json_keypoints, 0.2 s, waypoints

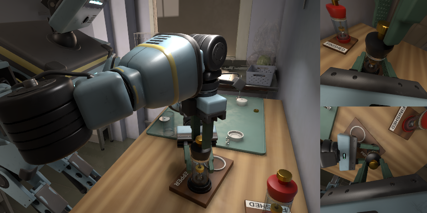R 567 -169 983, 0 0 -100, 58 -81 0, 35. L 567 -171 896, 16 -90 -41, -98 -17 0, 46. Base. Camera 579 -619 1272, -22 89 -41, 98 21 -5
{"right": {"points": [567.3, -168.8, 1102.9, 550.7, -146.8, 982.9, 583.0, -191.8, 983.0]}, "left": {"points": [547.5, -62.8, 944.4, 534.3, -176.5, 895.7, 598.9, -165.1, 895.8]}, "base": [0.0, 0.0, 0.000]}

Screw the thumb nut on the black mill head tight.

{"right": {"points": [567.4, -169.0, 1100.9, 559.7, -152.6, 980.9, 574.0, -186.0, 980.9]}, "left": {"points": [547.3, -63.0, 944.5, 538.0, -176.0, 895.9, 594.8, -166.0, 896.0]}, "base": [0.0, 0.1, 0.000]}
